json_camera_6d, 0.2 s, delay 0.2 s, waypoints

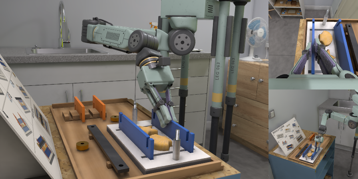R 87 72 710, 25 85 -47, -92 6 -38, 7. Base. Camera 1095, 2 -97 -22
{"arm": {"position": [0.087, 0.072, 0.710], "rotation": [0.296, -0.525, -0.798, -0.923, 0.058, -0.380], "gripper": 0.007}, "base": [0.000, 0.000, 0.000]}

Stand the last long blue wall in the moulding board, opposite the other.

{"arm": {"position": [0.087, 0.074, 0.710], "rotation": [0.298, -0.522, -0.799, -0.923, 0.055, -0.380], "gripper": 0.018}, "base": [0.000, 0.000, 0.000]}
